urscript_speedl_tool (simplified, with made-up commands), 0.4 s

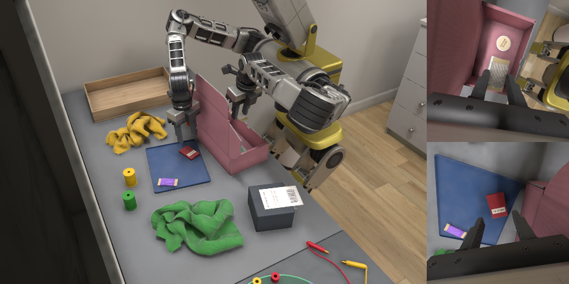R -110 808 1003, 5 100 -4, 70 0 72, 54. L 73 710 994, -12 97 19, 83 0 56, 33. Base. Camera 897, -1 64 77, 100 2 0

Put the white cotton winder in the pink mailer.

right: speedl(in_tool([-0.002, -0.001, 0.001, 0.00, 0.00, 0.00]), a=5)
right: rq_move(130)
left: speedl(in_tool([-0.051, 0.010, 0.172, -0.04, 0.00, 0.13]), a=5)
left: rq_move(185)
set_base([0.000, 0.000, 0.000])
